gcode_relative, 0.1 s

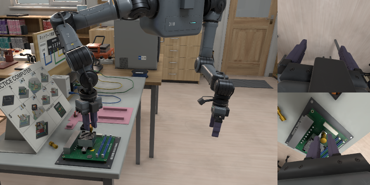R 227 -560 864, 0 0 -100, -25 97 0, 23. L 389 -17 779, 1 -12 -99, 77 -63 9, 94. Base. Camera 1086 -823 1360, -81 46 -37, 49 87 1

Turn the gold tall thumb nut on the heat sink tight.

T1 G91 G1 X0.0 Y0.0 Z0.0 A0.0 B0.0 C11.9 S23.4
